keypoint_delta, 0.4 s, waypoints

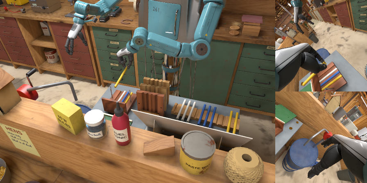R -379 576 1099, 0 100 0, -59 0 -80, 96, tips 15 -12 123, 21 106 124, 4 106 125. L -101 628 960, 2 100 3, 92 -1 -39, 0, tips 15 -36 123, 17 -55 125, 6 -45 62. Base. Camera 835, -4 64 77, 100 6 0

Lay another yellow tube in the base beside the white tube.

R500500500500500500500499500 L459589515498500501498500501t501490497i502509497m500500500 B500500500
